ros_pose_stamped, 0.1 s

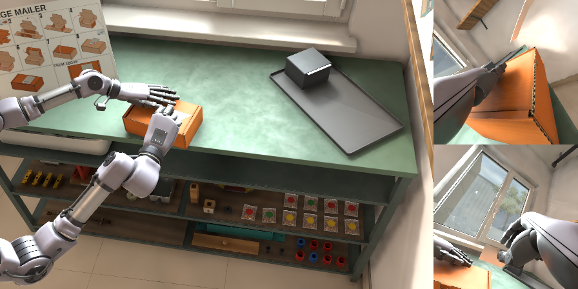R 729 -145 984, 66 56 -50, 52 14 84, 16, tips 15 32 124, 22 63 125, 5 62 126, -11 40 66, -27 37 59. L 781 36 826, 27 -25 -93, -79 49 -36, 26, tips 56 -104 74, 30 -139 103, 5 -152 104, -20 -144 98, -44 -122 85. Base. Camera 302 -908 1866, 41 51 -76, 77 -64 -2
right_pose: {position: {x: 0.7293, y: -0.1454, z: 0.9840}, orientation: {x: 0.450, y: 0.739, z: 0.477, w: 0.156}}
right_gripper: {position: 0.0155}
right_thumb: {thumb_x: 0.0155, thumb_y: 0.0319, thumb_z: 0.1241}
right_index: {index_x: 0.0218, index_y: 0.0626, index_z: 0.1252}
right_middle: {middle_x: 0.0050, middle_y: 0.0622, middle_z: 0.1255}
right_ring: {ring_x: -0.0113, ring_y: 0.0397, ring_z: 0.0657}
right_little: {little_x: -0.0270, little_y: 0.0374, little_z: 0.0595}
left_pose: {position: {x: 0.7807, y: 0.0364, z: 0.8257}, orientation: {x: -0.471, y: 0.862, z: -0.178, w: 0.059}}
left_gripper: {position: 0.0263}
left_thumb: {thumb_x: 0.0558, thumb_y: -0.1039, thumb_z: 0.0744}
left_index: {index_x: 0.0297, index_y: -0.1385, index_z: 0.1027}
left_middle: {middle_x: 0.0050, middle_y: -0.1517, middle_z: 0.1043}
left_ring: {ring_x: -0.0201, ring_y: -0.1442, ring_z: 0.0978}
left_little: {little_x: -0.0443, little_y: -0.1221, little_z: 0.0854}
base: {forward: 0.0000, left: 0.0000, turn_left: 0.000}

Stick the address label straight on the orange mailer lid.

right_pose: {position: {x: 0.7287, y: -0.1453, z: 0.9837}, orientation: {x: 0.450, y: 0.739, z: 0.476, w: 0.156}}
right_gripper: {position: 0.0159}
right_thumb: {thumb_x: 0.0156, thumb_y: 0.0317, thumb_z: 0.1240}
right_index: {index_x: 0.0216, index_y: 0.0627, index_z: 0.1251}
right_middle: {middle_x: 0.0050, middle_y: 0.0617, middle_z: 0.1253}
right_ring: {ring_x: -0.0115, ring_y: 0.0404, ring_z: 0.0654}
right_little: {little_x: -0.0270, little_y: 0.0374, little_z: 0.0596}
left_pose: {position: {x: 0.7780, y: 0.0374, z: 0.8207}, orientation: {x: -0.473, y: 0.863, z: -0.169, w: 0.054}}
left_gripper: {position: 0.0241}
left_thumb: {thumb_x: 0.0564, thumb_y: -0.1034, thumb_z: 0.0740}
left_index: {index_x: 0.0288, index_y: -0.1343, index_z: 0.1069}
left_middle: {middle_x: 0.0050, middle_y: -0.1538, middle_z: 0.1003}
left_ring: {ring_x: -0.0205, ring_y: -0.1441, ring_z: 0.0979}
left_little: {little_x: -0.0439, little_y: -0.1217, little_z: 0.0860}
